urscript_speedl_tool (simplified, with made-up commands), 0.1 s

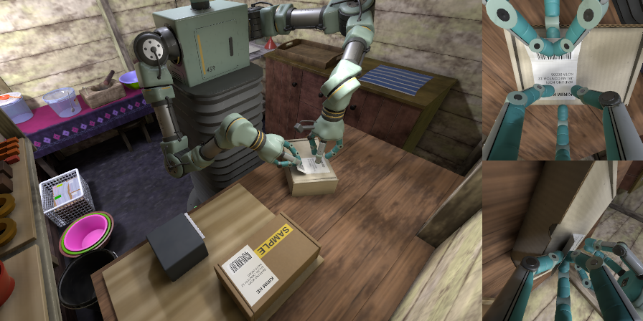R 148 523 541, 79 62 4, 62 -79 3, 0, tips 0 -6 146, 6 5 146, -4 5 147. L 229 515 557, -4 100 0, -54 -2 84, 31, tips 0 24 147, 21 -11 146, -21 -12 146. Base. Camera 1435, -4 68 73, 100 6 0

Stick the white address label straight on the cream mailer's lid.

right: speedl(in_tool([0.000, 0.000, 0.000, 0.00, 0.00, 0.00]), a=5)
right: rq_move(231)
right: set_thumb([0.000, 0.000, 0.000])
right: set_index([0.000, 0.000, 0.000])
right: set_middle([0.000, 0.000, 0.000])
left: speedl(in_tool([0.010, -0.007, 0.056, 0.10, -0.11, 0.05]), a=5)
left: rq_move(198)
left: set_thumb([0.000, 0.000, 0.000])
left: set_index([0.000, 0.000, 0.000])
left: set_middle([0.000, 0.000, 0.000])
set_base([0.000, 0.000, 0.00])
